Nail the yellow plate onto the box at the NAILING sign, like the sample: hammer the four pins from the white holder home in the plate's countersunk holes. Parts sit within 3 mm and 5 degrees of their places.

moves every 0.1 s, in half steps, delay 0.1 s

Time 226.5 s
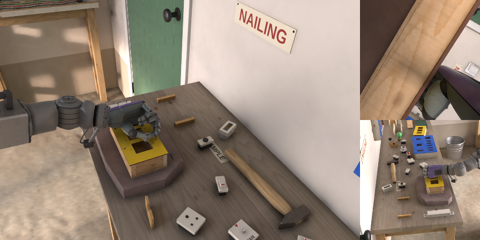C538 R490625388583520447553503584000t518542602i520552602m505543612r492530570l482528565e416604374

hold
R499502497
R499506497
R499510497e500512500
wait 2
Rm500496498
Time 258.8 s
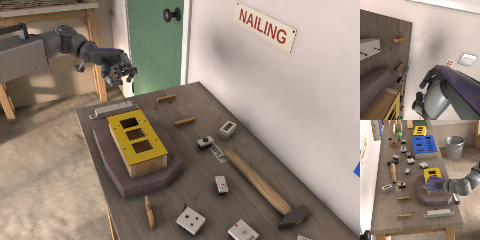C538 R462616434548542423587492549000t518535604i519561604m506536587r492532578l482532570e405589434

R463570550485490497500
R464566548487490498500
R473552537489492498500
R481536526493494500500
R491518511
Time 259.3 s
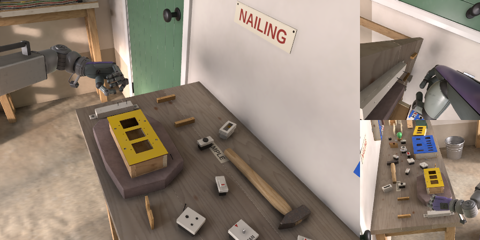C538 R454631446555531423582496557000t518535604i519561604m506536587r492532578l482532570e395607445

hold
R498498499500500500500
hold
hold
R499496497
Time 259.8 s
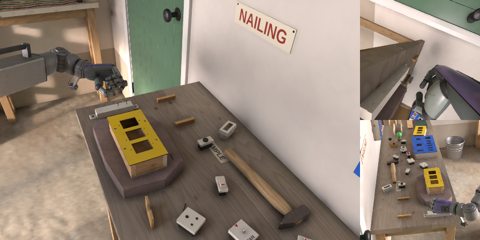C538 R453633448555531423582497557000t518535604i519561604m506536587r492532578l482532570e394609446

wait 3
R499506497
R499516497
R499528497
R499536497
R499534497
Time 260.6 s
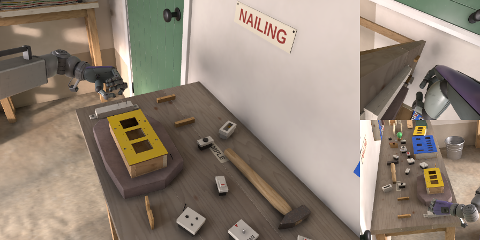C538 R453636447555531423582497557000t518535604i519561604m506536587r492532578l482532570e394612446

R499526497
R499516497
R499512497
hold
hold
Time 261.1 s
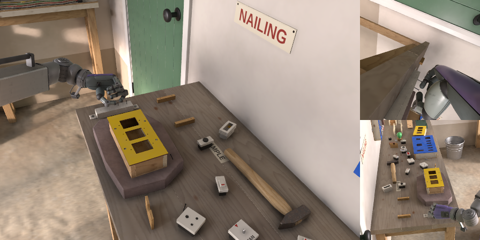C538 R453642447555531423582497557000t518535604i519561604m506536587r492532578l482532570e394618446

hold
hold
R501502498
R501506498e499510502
R499506497
R498502499
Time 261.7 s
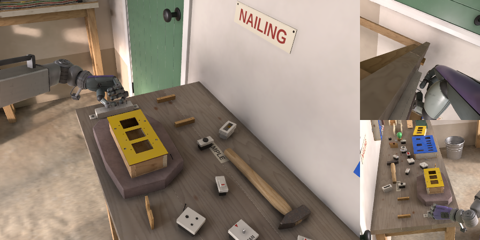C538 R454644447555531423582497557000t518535604i519561604m506536587r492532578l482532570e394619446

hold
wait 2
Rt500502501i500499500
Rt500505500i501496499
hold
Ri501496499
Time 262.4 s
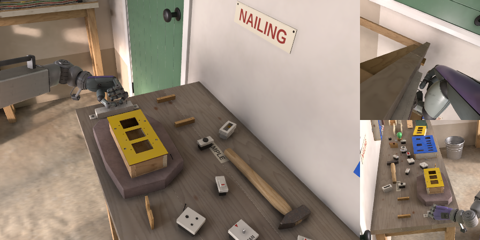C538 R453644447555531423582497557000t518538604i519559604m506536587r492532578l482532570e394619446

Ri500496499
Rt500501500i500496499
Rt500501500
Rt500502500
Rt500502500
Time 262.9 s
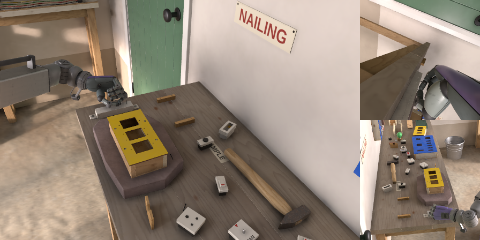C538 R453644447555531423582497557000t518541604i520554603m506536587r492532578l482532570e394619446

Rt500503500
hold
Rt500499499i500498499
Rt501501498i501496498m500499497r500499497l501500498
Rm500498496r500499496l501499496
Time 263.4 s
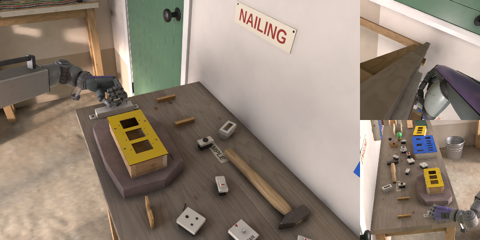C538 R453644447555531423582497557000t518542604i520553603m506536587r492532578l482532570e394619446

Rt500502498m500498496r500499496
Rm501498496r500499496l501499496
Ri500497498m501499496r500499496
Rr500499496l501500497
Rt500503499m500500497r500499496
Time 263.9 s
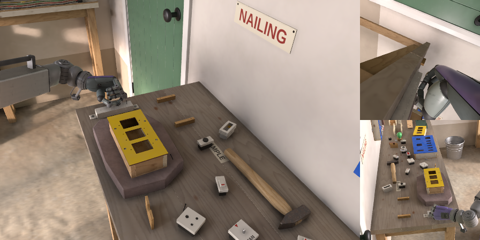C538 R453644447555531423582497557000t518542602i520552602m507533580r492530573l483531564e394619446

Rm500500497r500499496l500500498
hold
Rm500500497r500500497
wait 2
R499492497
R499484497r500500497l501500500e500488500
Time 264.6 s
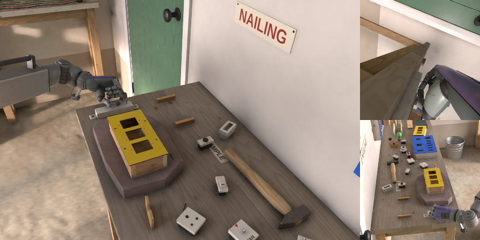C538 R453644447555531423582497557000t518543603i520552602m507534575r492529569l483531561e394619446

R499476497e500480500
R499478497m500500501r500500499l501500501e500482500
hold
hold
hold
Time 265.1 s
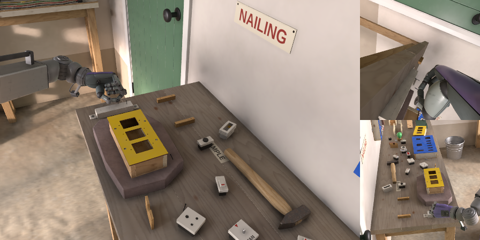C538 R453640447555531423582497557000t518543603i520552602m507534576r492529568l483531561e394616446

hold
Rm499498500
Rm499501504
hold
Rm500501504
Rm500501504
hold
Rm500501503
Rm500500503
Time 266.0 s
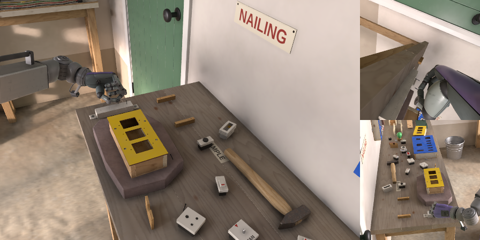C538 R453640447555531423582497557000t518543603i520552602m506534583r492529569l483531561e394616446

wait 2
R501486498m499500505
R501472498
R499448497m500500505
R499428497m500501505
R499412497m500501505
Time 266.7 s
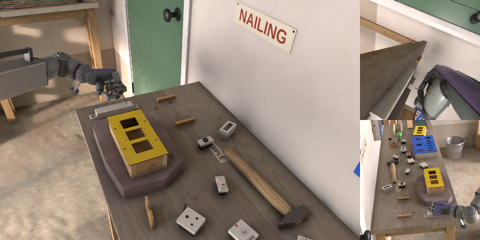C538 R454636447555531423582497557000t518543603i520552602m506534589r492529569l483531561e394612446

R501408496m500501505
R506410487500498500500
R513418473498496499500
R527442451497492498500
R538466432497488498500
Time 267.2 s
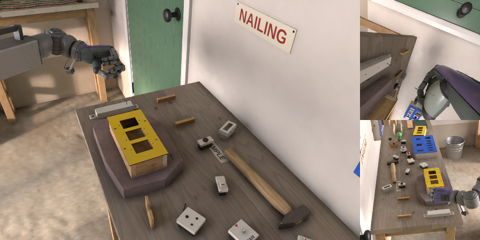C538 R455615445556531423581498559000t518543603i520552602m506534592r492529569l483531561e395593443

R546486420495484497500
R547494418495484497500
R547500418495484497500
R547500418497486498500
R547500418496486499500
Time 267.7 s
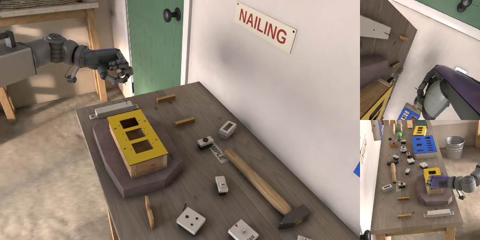C538 R466610427566527430573498568000t518543603i520552602m506534592r492529569l483531561e401591421

R547500418496484499500
R547500418497484498500
R544500419495484497500
R547500418495486497500
R547498418496486499500
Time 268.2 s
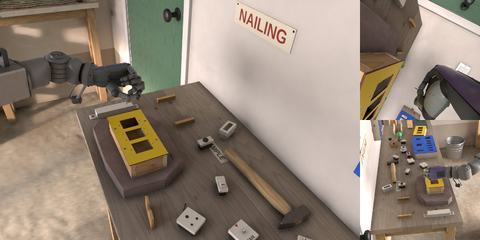C538 R478611408575523438564500577000t518543603i520552602m506534592r492529569l483531561e408592397

R544498422496486499500
R541498427497486498500
R530500443497490498500
R521500461498492499500
R509500482
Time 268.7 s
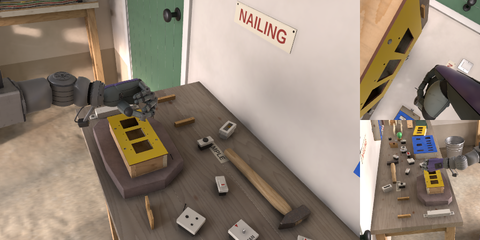C538 R488611390582520446555503584000t518543603i520552602m506534592r492529569l483531561e415592377

R504498491
hold
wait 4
Rm499503506
Rm499507509
Rm499507509
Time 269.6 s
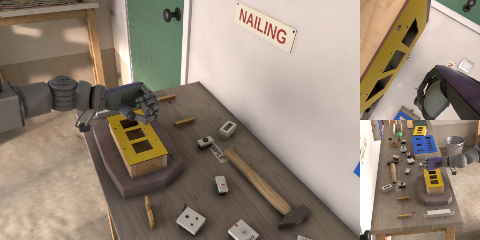C538 R490611388583520447553503585000t518543603i520552602m506534593r492529569l483531561e416592374

Rm500508509
Rm500508509
Rm500509508
Rm499509508
Rm499510508
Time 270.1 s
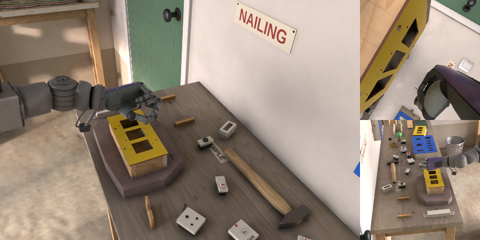C538 R490611388583520447553503585000t518543603i520552603m505545605r492529569l483531561e416592374

hold
hold
Rm500494500
Rm500494500
Rm501494500
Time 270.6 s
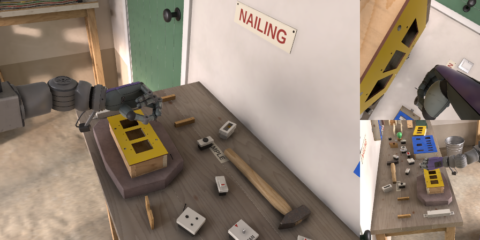C538 R490611388583520447553503585000t518543603i520552603m504550612r492529569l483531561e416592374

Rm501494500
Rm500494499
hold
hold
hold
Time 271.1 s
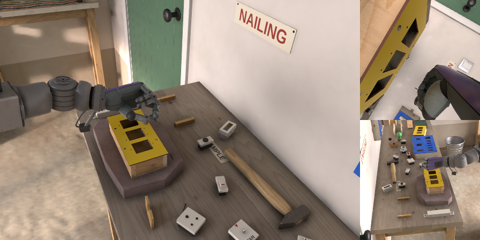C538 R490611388583520447553503585000t518543603i520552602m505541611r492529569l483531561e416592374

hold
Rl500499503
hold
hold
Rl501499503
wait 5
Rm500502502
hold
hold
hold
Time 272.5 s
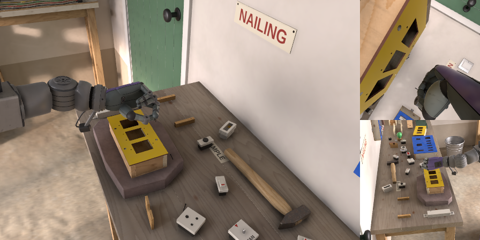C538 R490611388583520447553503585000t518543603i520552602m505540611r492529569l482528565e416592374

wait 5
R501510498
R501524498
R501540498
R499548497
R499548497
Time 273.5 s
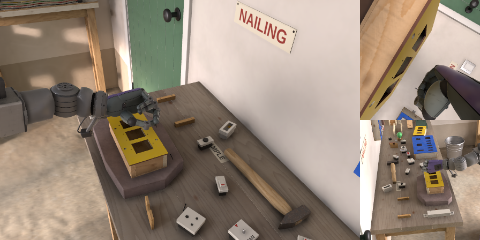C538 R490617388583520447553503585000t518543603i520552602m505541611r492529569l482528565e416596374

R499538497
R499526497
R499516497
hold
hold
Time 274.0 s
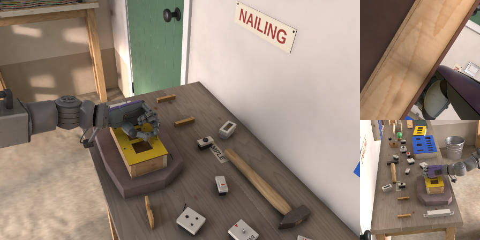C538 R490625388583519447553503585000t518543603i520552602m505541611r492529569l482528565e416604374

hold
R500498500
hold
hold
R499498497
hold
hold
R499498497
hold
R498498496
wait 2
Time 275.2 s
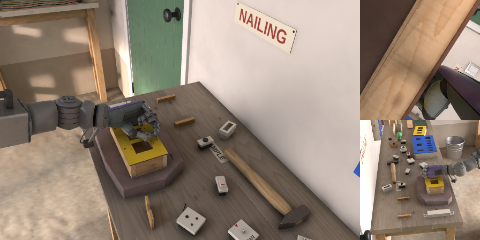C538 R490625388583520447553503585000t518543603i520552602m505541611r492529569l482528565e416604374

hold
R501498498
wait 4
Rm501503503
hold
hold
Rm500505503
Rm501506503
Rm500508504
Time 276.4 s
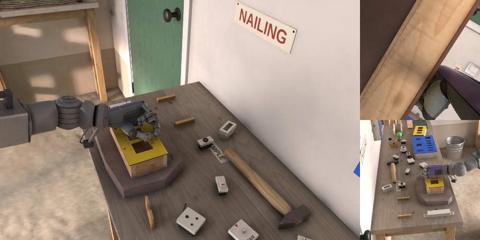C538 R490625388583520447553503585000t518543603i520552602m505542613r492529569l482528565e416604374

hold
hold
hold
hold
hold
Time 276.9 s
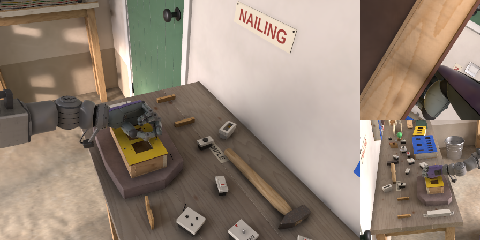C538 R490625388583520447553503585000t518543603i520553602m505548616r492529569l482528565e416604374

hold
hold
hold
hold
hold
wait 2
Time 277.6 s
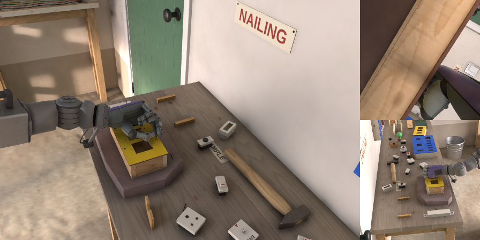C538 R490625388583520447553503585000t518543603i520553602m505548617r492529569l482528565e416604374

Rm500492494
hold
Rm500493494
Rm500496495
hold
hold
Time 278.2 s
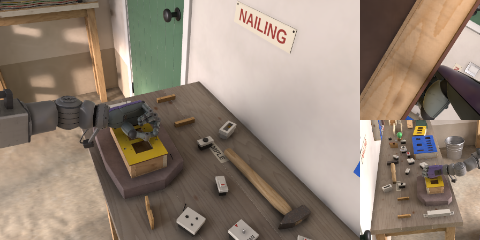C538 R490625388583520447553503585000t518543603i520552602m505540609r492529569l482528565e416604374

hold
hold
hold
Rm500501501
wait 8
Rm500496494
hold
Rm500496494
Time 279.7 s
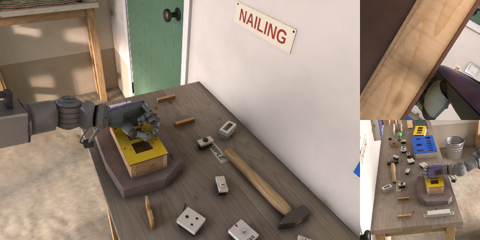C538 R490625388583520447553503585000t518543603i520552602m505539607r492529569l482528565e416604374

hold
hold
hold
hold
hold
hold
Rm500502504
hold
Rm500502504
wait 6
Rm500503503
hold
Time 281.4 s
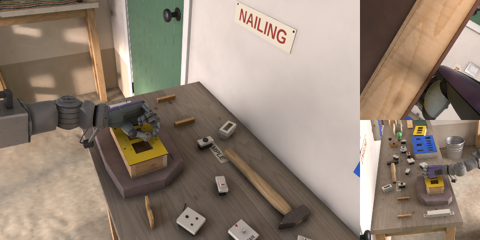C538 R490625388583520447553503585000t518543603i520552602m505539609r492529569l482528565e416604374

hold
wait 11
R500506500
R500512500
R501516498
R501516496m500501501
